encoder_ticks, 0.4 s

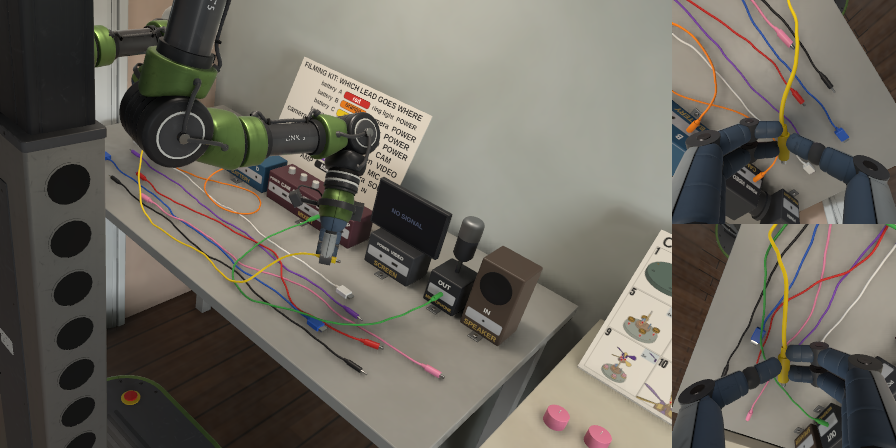R joints 12 -21 108 -29 -112 -53, 264 -306 115, 2 2 -100, 80 59 3, 4, tips 0 -11 127, 12 10 130, -12 10 130. L joints 3 -20 110 -31 -112 -57, 293 282 130, 4 -2 -100, -67 74 -4, 4, tips 0 11 127, 12 -10 130, -12 -10 130. Torso joints 816. Base. Camera -491 -863 742, 70 51 -50, 66 -73 18
2180,1807,3281,1712,772,1441,4,0,-11,127,12,10,130,-12,10,130,2086,1823,3300,1693,770,1401,4,0,11,127,12,-10,130,-12,-10,130,816,0,0,2048

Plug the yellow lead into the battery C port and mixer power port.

2013,1826,3307,1713,776,1402,0,0,-1,121,12,1,125,-12,0,125,1918,1909,3219,1685,776,1370,0,0,1,121,12,-1,125,-12,-1,125,816,0,0,2048
